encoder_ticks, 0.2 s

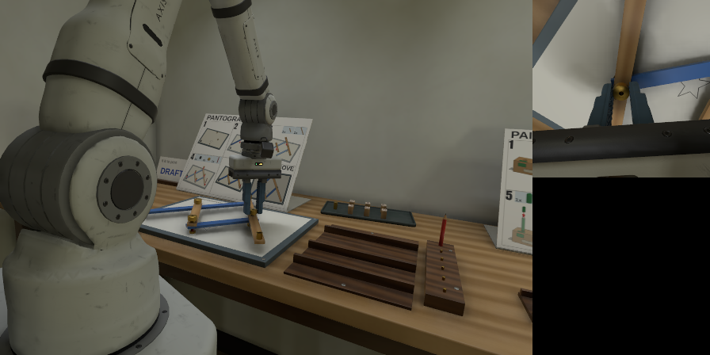R joints -23 19 124 0 37 136, 440 165 834, -1 0 -100, -93 38 0, 19. Torso joints 394. Camera -25 -360 1038, 68 71 -18, 73 -68 5
1781,2261,3464,2049,2471,3592,19,394

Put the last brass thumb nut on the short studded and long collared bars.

1779,2261,3467,2044,2464,3916,11,394
